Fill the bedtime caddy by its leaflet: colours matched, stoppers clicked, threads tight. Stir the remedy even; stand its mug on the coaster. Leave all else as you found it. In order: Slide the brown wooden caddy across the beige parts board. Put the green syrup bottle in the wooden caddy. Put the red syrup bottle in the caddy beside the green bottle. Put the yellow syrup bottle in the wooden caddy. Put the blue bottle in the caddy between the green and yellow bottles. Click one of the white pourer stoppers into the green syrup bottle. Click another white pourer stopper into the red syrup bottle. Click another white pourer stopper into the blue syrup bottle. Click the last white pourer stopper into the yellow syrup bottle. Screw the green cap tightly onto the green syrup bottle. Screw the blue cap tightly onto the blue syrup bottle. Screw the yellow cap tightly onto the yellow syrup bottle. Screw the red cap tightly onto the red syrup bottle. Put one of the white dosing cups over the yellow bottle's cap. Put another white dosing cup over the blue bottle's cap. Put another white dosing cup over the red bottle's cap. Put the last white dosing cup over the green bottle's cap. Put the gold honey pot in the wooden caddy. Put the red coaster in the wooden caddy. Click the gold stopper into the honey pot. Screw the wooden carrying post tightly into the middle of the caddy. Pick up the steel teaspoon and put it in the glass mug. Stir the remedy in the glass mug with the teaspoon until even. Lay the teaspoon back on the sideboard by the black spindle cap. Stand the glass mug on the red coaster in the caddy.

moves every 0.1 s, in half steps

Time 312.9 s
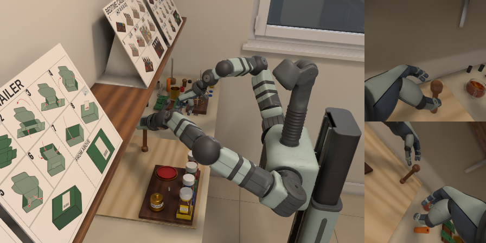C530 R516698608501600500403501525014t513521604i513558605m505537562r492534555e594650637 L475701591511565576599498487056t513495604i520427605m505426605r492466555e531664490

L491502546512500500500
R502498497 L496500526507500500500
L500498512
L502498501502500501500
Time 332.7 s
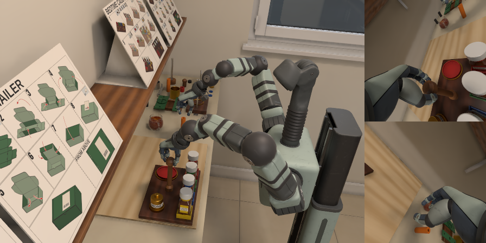C530 R516698607501600500403501525014t513521604i513558605m505537562r492534555e594649637 L503701525500600499567499426027t512483604i521444605m505444605r492465547e560636451

L504500500502608501500
L504500500499606502500
L504500500499594502500
L504500500502580501500t501484497i498507498m500507498
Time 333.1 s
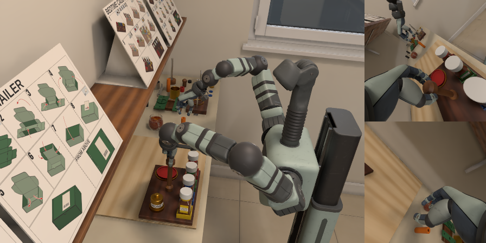C530 R516698607501600500403501525014t513521604i513558605m505537562r492534555e594649637 L503700526499600500497500400027t512483604i521444605m505444605r492464547e552642450

L503500499500558500500t500493499i499503499m500503499
L503500499500536500500t499500500i501500500m500499500
L503500499500518500500t500501500i501500500
Li500499500m500499500
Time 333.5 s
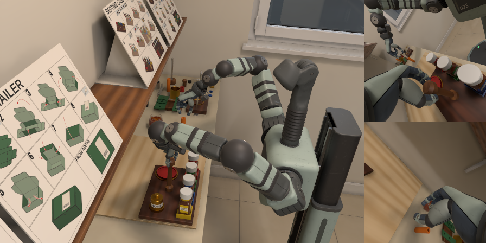C530 R516698608501600500403501525014t513521604i513558605m505537562r492534555e594649637 L504701526500600500466500406030t512485605i521443606m505443605r492464547e548644455

L501500498500492500500t500500499m500499500
L501498498500478500500t500501500i500498500m500498500
L503496499500458500500t500505500i500494500m500494500r500501501
L502496497500438500500t500506500i500491500m500492500r500501504
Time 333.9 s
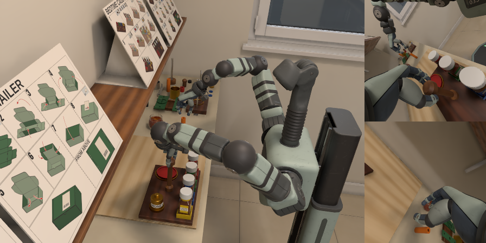C530 R516698608501600500403501525014t513521604i513558605m505537562r492534555e594649637 L503701526500600500482500402034t512487604i521440606m505440605r492464547e550643452

L502496497500418500500t500504500i499493500m500493500r500501505e532490466
L502498497500402500500t500501500r500501505
L501500498500394500500t500498500r500501504
L502498501500392500500r500501503
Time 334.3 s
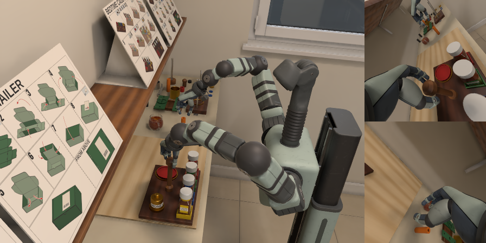C530 R516698607501600500403501525014t513521604i513558605m505537562r492534555e594649637 L503700525500600500550500413044t512490604i520433606m505433605r492466553e558639448

L502498501500392500500r500500502
L500498500500390500500
L500500500500392500500r500500501
L500500500500392500500e512476619
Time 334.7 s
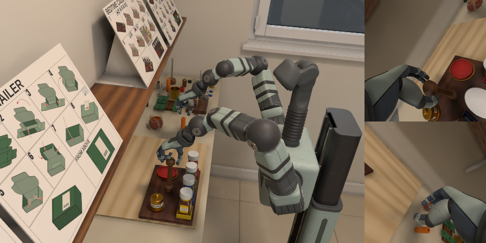C530 R516698607501600500403501525014t513521604i513558605m505537562r492534555e594649636 L503701525500600500597500477043t513489604i520433606m505433605r492466555e565629465

L501498498500390500500
L501500498500394500500t500499500i500501500m500501500
L503500499500406500500t500496500i500505500m500504500
L503502499500422500500t500495500m500505500
